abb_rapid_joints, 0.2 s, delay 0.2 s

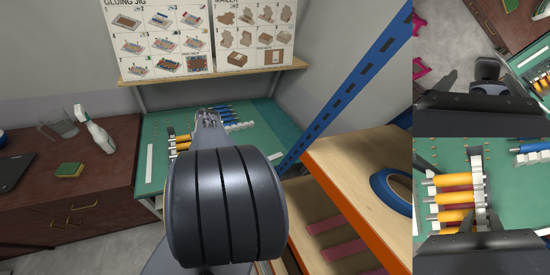R joints 79 -36 28 135 10 42 -14, 232 -390 141, 24 -24 -94, -71 -70 0, 35. L joints -27 25 0 48 -19 114 20, 458 146 391, 0 0 -100, 0 -100 0, 110. Torso joints 477. Base. Head -58 49. Camera 13 -66 638, 35 -56 -75, -85 -53 0
T_ROB_R: MoveAbsJ [79.2,-36.2,27.7,135.3,10.4,41.6,-13.8], vmax, fine, tool0;
T_ROB_R: g_MoveTo 35.0;
T_ROB_L: MoveAbsJ [-27.1,25.5,-0.4,48.5,-19.4,114.2,20.0], vmax, fine, tool0;
T_ROB_L: g_MoveTo 110.0;
Set_torso [477.4];
Set_base [0.0,0.0,0.0];
Set_head [-57.9,48.9];

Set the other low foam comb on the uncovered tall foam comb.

T_ROB_R: MoveAbsJ [82.6,-31.5,23.3,129.5,11.5,45.2,-12.0], vmax, fine, tool0;
T_ROB_R: g_MoveTo 39.0;
T_ROB_L: MoveAbsJ [-27.1,25.5,-0.4,48.4,-19.4,114.2,20.0], vmax, fine, tool0;
Set_base [0.0,0.1,0.0];
Set_head [-57.8,48.8];
